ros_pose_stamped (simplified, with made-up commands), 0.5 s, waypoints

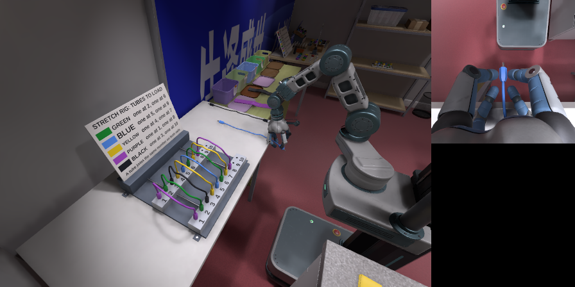R 421 -170 794, -28 0 -96, 68 71 -19, 33, tips 0 -26 157, 26 0 158, 0 26 157, -27 0 157. Base. Camera 326 731 1515, 37 -66 -66, -87 -49 1
pose: {position: {x: 0.4210, y: -0.1702, z: 0.7940}, orientation: {x: -0.377, y: -0.916, z: 0.052, w: 0.130}}
gripper: {position: 0.0333}
thumb: {thumb_x: 0.0000, thumb_y: -0.0262, thumb_z: 0.1572}
index: {index_x: 0.0261, index_y: 0.0000, index_z: 0.1577}
middle: {middle_x: 0.0000, middle_y: 0.0261, middle_z: 0.1573}
ring: {ring_x: -0.0268, ring_y: 0.0000, ring_z: 0.1570}
base: {forward: 0.0000, left: 0.0000, turn_left: 0.000}

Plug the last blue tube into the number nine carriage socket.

pose: {position: {x: 0.4213, y: -0.1702, z: 0.7945}, orientation: {x: -0.377, y: -0.916, z: 0.052, w: 0.129}}
gripper: {position: 0.0208}
thumb: {thumb_x: 0.0000, thumb_y: -0.0193, thumb_z: 0.1573}
index: {index_x: 0.0182, index_y: 0.0000, index_z: 0.1572}
middle: {middle_x: 0.0000, middle_y: 0.0190, middle_z: 0.1573}
ring: {ring_x: -0.0216, ring_y: 0.0000, ring_z: 0.1570}
base: {forward: 0.0001, left: 0.0000, turn_left: 0.000}
